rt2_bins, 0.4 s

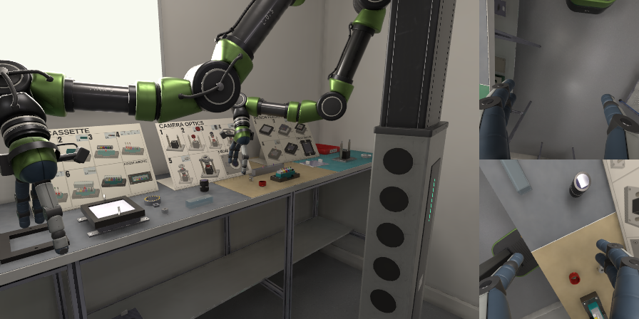R 458 36 114, 13 5 -99, 87 -48 9, 112, tips 0 -65 145, 12 64 146, -12 64 147. L 254 741 165, 0 0 -100, -100 0 0, 126, tips 0 75 145, 12 -74 147, -12 -74 147. Base. Camera -284 863 379, 65 -73 -21, -75 -66 -1

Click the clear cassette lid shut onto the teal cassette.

0 134 188 127 124 141 30 29 128 128 128 128 128 128 128 128 128 128 128 128 128 128 128 0 128 128 128 128 128 128 128 128 128 128 128 128
